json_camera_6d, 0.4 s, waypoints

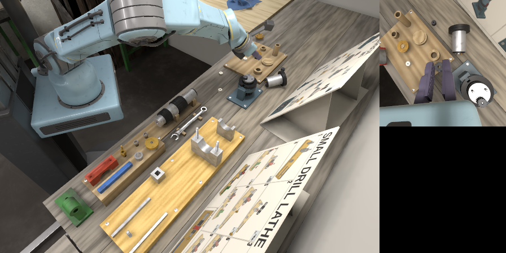R 237 -247 845, 69 24 68, 32 74 -59, 14. Base. Camera 636, -2 -62 -78
{"arm": {"position": [0.237, -0.247, 0.845], "rotation": [0.646, -0.630, -0.431, 0.323, 0.737, -0.593], "gripper": 0.014}, "base": [0.000, 0.000, 0.000]}

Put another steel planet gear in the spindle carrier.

{"arm": {"position": [0.195, -0.195, 0.812], "rotation": [0.642, -0.639, -0.424, 0.339, 0.733, -0.590], "gripper": 0.010}, "base": [0.000, 0.000, 0.000]}
